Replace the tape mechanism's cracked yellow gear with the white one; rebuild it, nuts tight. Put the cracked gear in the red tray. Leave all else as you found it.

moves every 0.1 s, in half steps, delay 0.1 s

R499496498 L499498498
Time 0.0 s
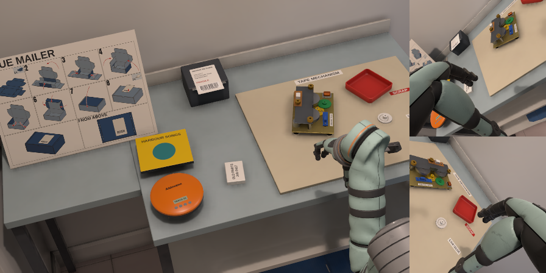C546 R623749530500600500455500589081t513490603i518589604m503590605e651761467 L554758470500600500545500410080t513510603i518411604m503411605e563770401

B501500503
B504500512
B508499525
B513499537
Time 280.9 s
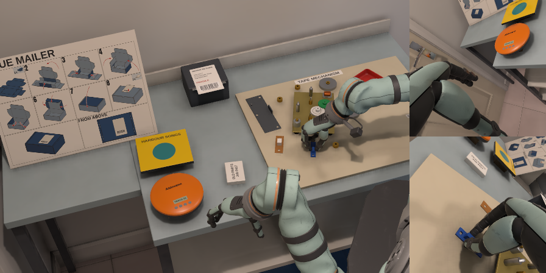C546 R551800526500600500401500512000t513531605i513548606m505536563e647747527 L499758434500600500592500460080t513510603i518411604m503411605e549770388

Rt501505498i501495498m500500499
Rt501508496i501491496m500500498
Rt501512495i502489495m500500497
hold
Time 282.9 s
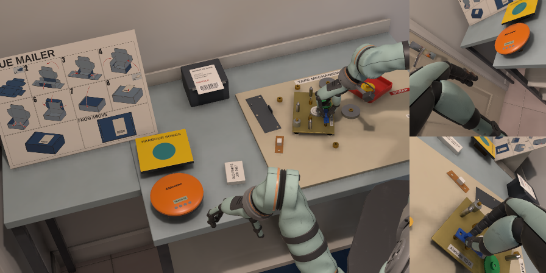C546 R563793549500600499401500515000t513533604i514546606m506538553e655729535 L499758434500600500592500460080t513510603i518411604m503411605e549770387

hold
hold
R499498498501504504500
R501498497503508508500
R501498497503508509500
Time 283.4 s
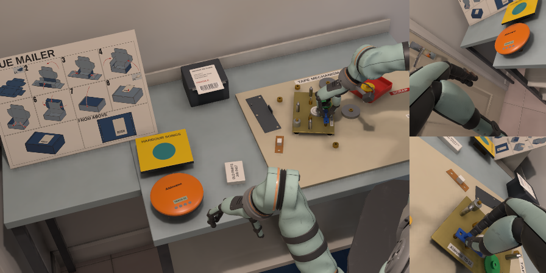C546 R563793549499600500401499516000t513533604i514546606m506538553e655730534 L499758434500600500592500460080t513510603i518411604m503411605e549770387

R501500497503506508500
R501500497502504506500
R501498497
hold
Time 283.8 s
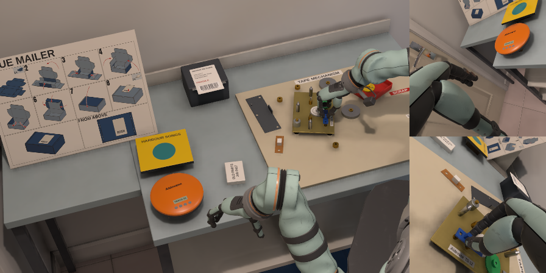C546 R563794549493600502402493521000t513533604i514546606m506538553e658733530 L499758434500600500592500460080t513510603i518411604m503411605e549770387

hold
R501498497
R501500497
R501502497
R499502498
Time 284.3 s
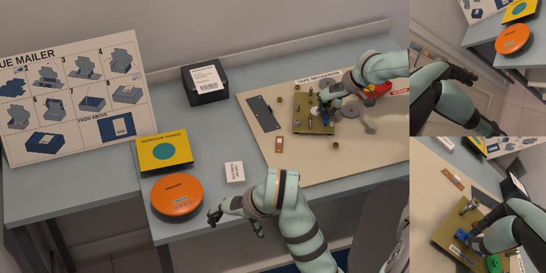C546 R563794550493600502402493521000t513533604i514546606m506538553e658734530 L499758434500600500592500460080t513510603i518411604m503411605e549770387

R499500498
Rt503511497
hold
hold
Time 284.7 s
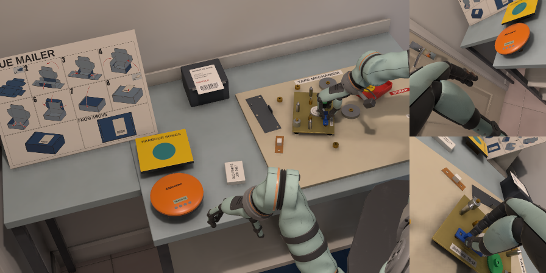C546 R563795550493600502402493521000t513533604i514546606m506538553e658734530 L499758434500600500592500460080t513510603i518411604m503411605e549770387

R501498497
R501502497501500502500
R501502497501500504500
hold
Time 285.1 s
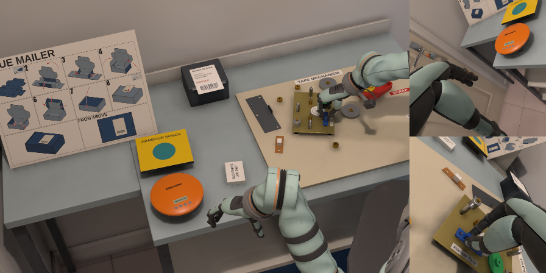C546 R563796550492600502403492521000t514533605i514546606m506538553e658734530 L499758434500600500592500460080t513510603i518411604m503411605e549770387

hold
Rt502508497i501491497
Rt500503499i500497499
Rt500499500i500501500
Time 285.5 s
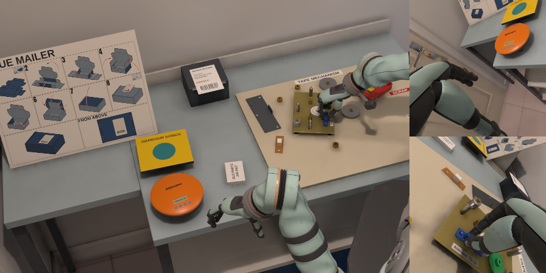C546 R563796549491600502403491521000t513533605i514547606m506538553e658735529 L499758434500600500592500460080t513510603i518411604m503411605e549770387

Rt500499500
Rt500498500i500502500
Rt501498500i500502500
Rt500494500i499506500m500500501
Rt500495500i499504500m500500502
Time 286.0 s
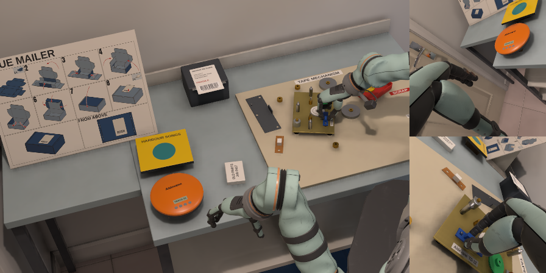C546 R563796550491600502403491521000t513530605i514549606m506538553e658735529 L499758434500600500592500460080t513510603i518411604m503411605e549770387

Rm500499506
Rm500499504
Rm500499506
R499490498
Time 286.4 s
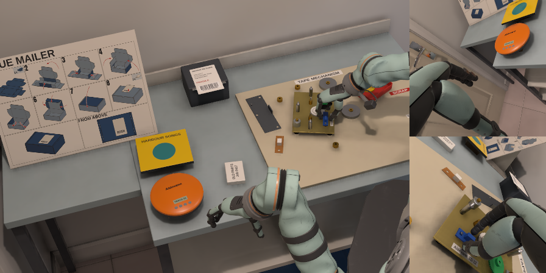C546 R563796550491600502403491521006t513526605i513553606m506537557e658735529 L499758434500600500592500460080t513510603i518411604m503411605e549770387

R499482498m500500504
R501476497
R501474497
R501482497
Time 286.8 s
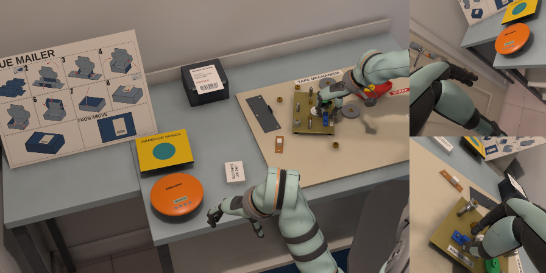C546 R563793550491600502403491521006t513526605i513553606m506536561e659733530 L499758434500600500592500460080t513510603i518411604m503411605e549770387

hold
hold
hold
R501488510500496500500t500496500i500504500
R504482524499492498500t500490500i500510500
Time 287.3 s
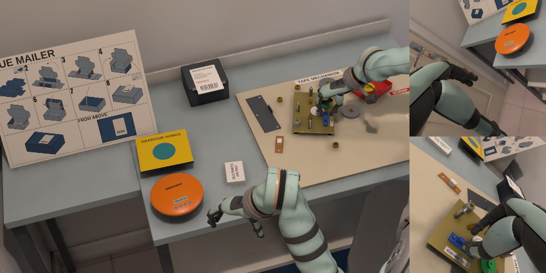C546 R563791550491600502403491521006t513526605i513553606m506536562e659732531 L499758434500600500592500460080t513510603i518411604m503411605e549770387

R509486546499488496500t500485500i500515500
R514488567499484496500t500483500i500517500e477446537
R516492585501480496500t500486499i500513499e472470528
R517494594502478493500i500508499e466506518
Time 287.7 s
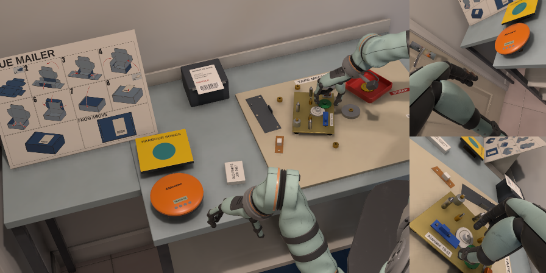C546 R565789560494600500401494512027t513512605i513567606m506536562e656722537 L499758434500600500592500460080t513510603i518411604m503411605e549770387

R517496595500478494500
R516500592501478496500t500498500
R515510582501478496500
R511522566503482495500
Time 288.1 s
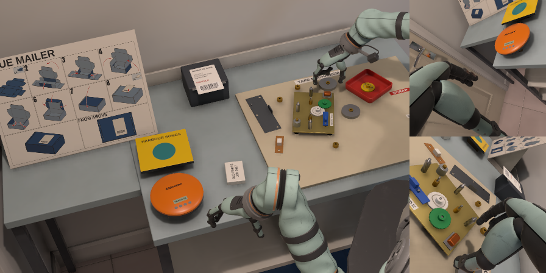C546 R568789581497600500400497495039t513504604i513575605m506536562e647725541 L499758434500600500592500460080t513510603i518411604m503411605e549770388

R506528538503488497500
R504528511501492497500
R502516499
hold
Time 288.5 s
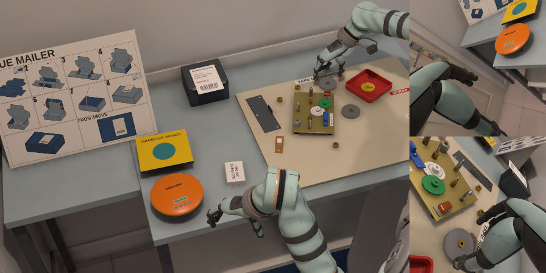C546 R570795591499600500401499484040t513503604i513575605m506536562e636731542 L499758434500600500592500460080t513510603i518411604m503411605e549770387

hold
hold
R504510499
R504522499502500499500
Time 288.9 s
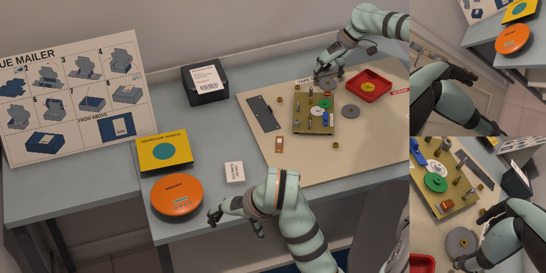C546 R570796591500600500401500484040t513503604i513575605m506536562e635732542 L499758434500600500592500460080t513510603i518411604m503411605e550770387

R504522499
R502516499
R501508497
hold
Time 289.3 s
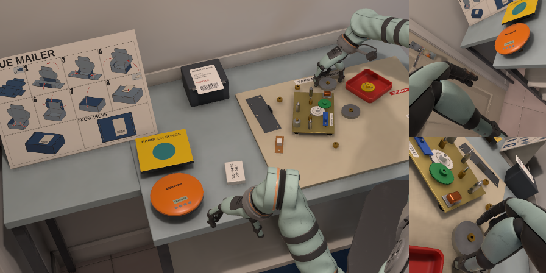C546 R571801592500600500401500484040t513503604i513575605m506536562e633735541 L499758434500600500592500460080t513510603i518411604m503411605e550770388

hold
Rt500503500i500496500
Rt500505500i500494500
Rt500505500i500494500
Rt500505500i500494500
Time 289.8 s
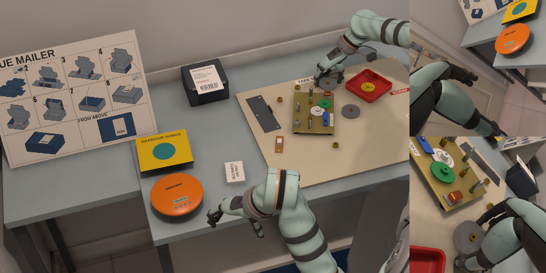C546 R570801591500600501401500484035t513506604i513572605m506536562e633735541 L499758434500600500592500460080t513510603i518411604m503411605e550770388

Ri500494500
Rt500499500i500498500
Rt500503500i501496500
Rt500507500i501492500m500500498
Rt500511499i501488499m500500497
hold
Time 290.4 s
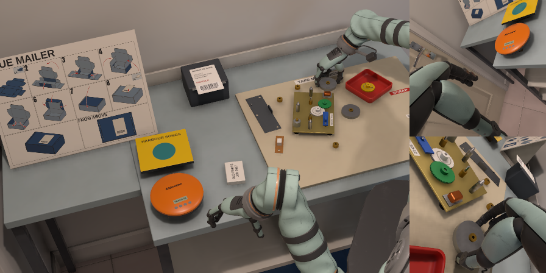C546 R570801591500600501401500484031t513509604i513569605m506536561e633735541 L499758434500600500592500460080t513510603i518411604m503411605e550770388

R501496497t501511499i501487499m500500497
R501490496m500500497
R501484496500502500500
R501478497500508500500m500500497
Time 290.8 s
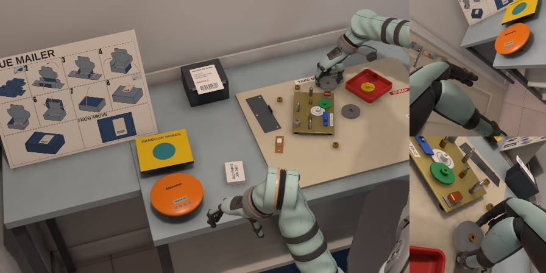C546 R571801591500600501401500484030t513509604i513568605m506536557e633735541 L499758434500600500592500460080t513510603i518411604m503411605e550770388

R501472497500514500500
R498462494500520500500
R494454489500526500500m500501498
R489452480500532500500
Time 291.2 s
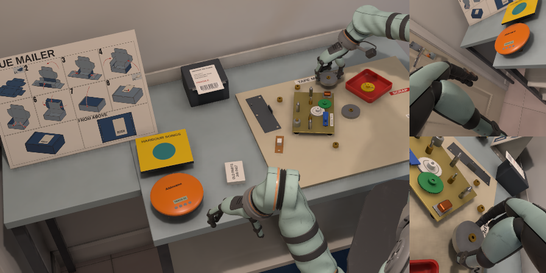C546 R570794591501600500400501497030t513509604i513568605m506536555e638731542 L499758434500600500592500460080t513510603i518411604m503411605e550770388

R484454472500536500500
R477464463501538502500
R471474457501538502500
R470484453500536500500
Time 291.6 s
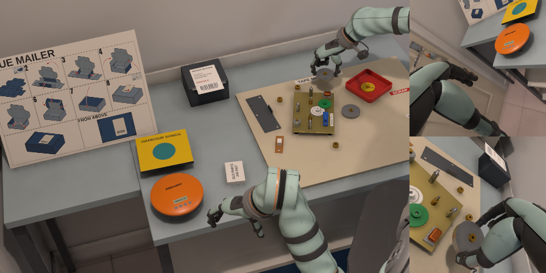C546 R566787585501600501403500525031t513509604i513568605m506537553e646720543 L499758434500600500592500460080t513510603i518411604m503411605e550770387

R468492449498536501500
R468498449499538503500
R470502453499536503500
R475504462501532502500
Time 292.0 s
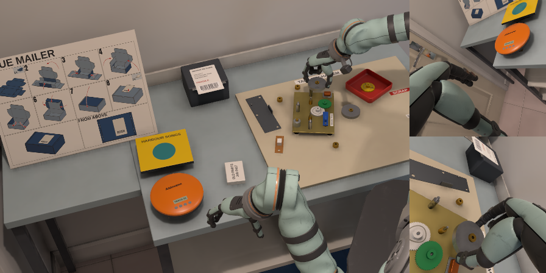C546 R559786574501600500413500550031t513509604i513568605m506537553e646716544 L499758434500600500592500460080t513510603i518411604m503411605e549770387

R480510471500528500500
R487514481500520500500
R495516491500510500500
R501510496
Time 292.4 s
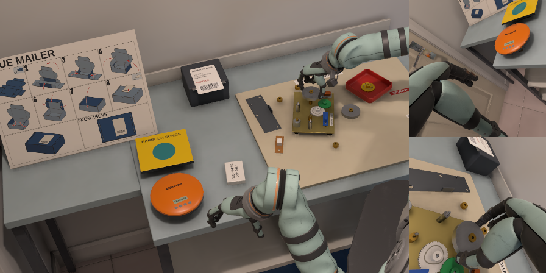C546 R555790569500600500424500565031t513509604i513568605m506537553e644726542 L499758434500600500592500460080t513510603i518411604m503411605e550770388

hold
hold
hold
R499496498501502502500
R500498500
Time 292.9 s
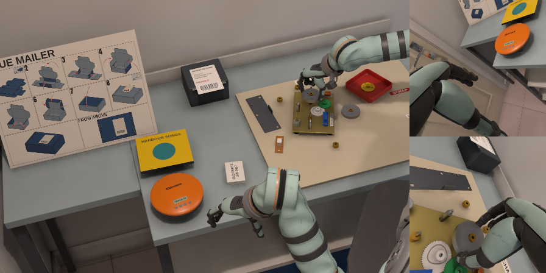C546 R555791569500600500424500565031t513509604i513568605m506537553e643728541 L499758434500600500592500460080t513510603i518411604m503411605e550770388

hold
hold
hold
R503494497
hold
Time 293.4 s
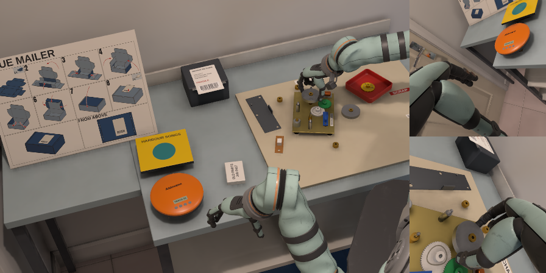C546 R555791569500600500425500566031t513509604i513568605m506537553e643729541 L499758434500600500592500460080t513510603i518411604m503411605e549770388

hold
hold
R501498497
R499500498499498498500
R499500496
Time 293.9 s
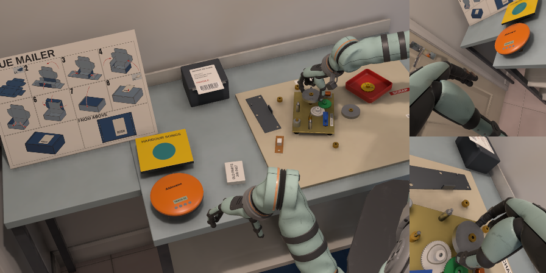C546 R555792569500600500425500566031t513509604i513568605m506537553e644728541 L499758434500600500592500460080t513510603i518411604m503411605e549770388

R501500496
hold
hold
R501496497
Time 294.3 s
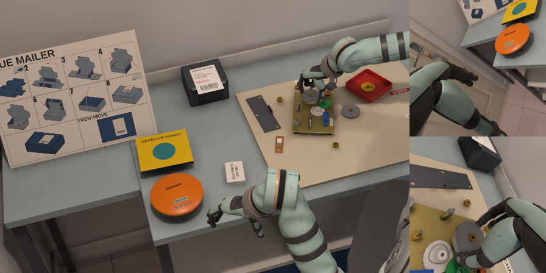C546 R555792569500600500424500565031t513509604i513568605m506537553e643729541 L499758434500600500592500460080t513510603i518411604m503411605e549770388

hold
hold
R501498497
R501502497
R501504497
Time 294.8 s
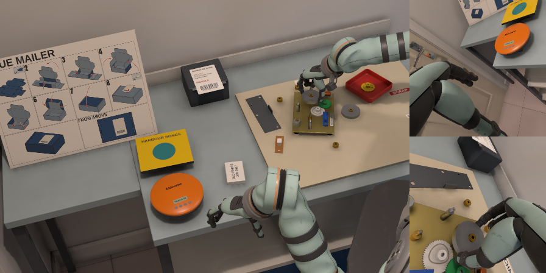C546 R555792569500600500424500565031t513509604i513568605m506537553e643729541 L499758434500600500592500460080t513510603i518411604m503411605e550770388

R501506497
R501504497
hold
hold
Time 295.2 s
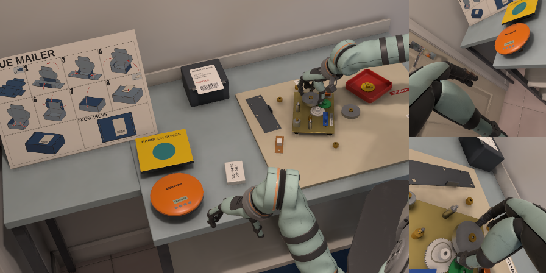C546 R555794569501600500424501565031t513509604i513568605m506537553e643730540 L499758434500600500592500460080t513510603i518411604m503411605e550770388

Rt500509499i500491499
Rt500503500i500497500
Rt500499500i500501500
Rt500499500i500501500
